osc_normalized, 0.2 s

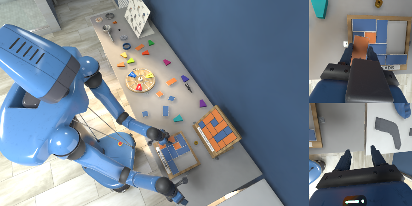R 635 -388 1008, 47 -15 -87, 57 -70 43, 59. L 564 -20 907, 48 15 -87, 31 -95 0, 46. Base. Camera 514 -481 2178, -4 51 -86, 100 5 -2

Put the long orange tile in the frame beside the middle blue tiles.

[0.000, 0.000, 0.000, 0.000, 0.000, 0.000, -0.26, 0.176, -0.223, -0.002, 0.000, -0.003, 0.102, 0.25, 0.000, 0.000, 0.000]
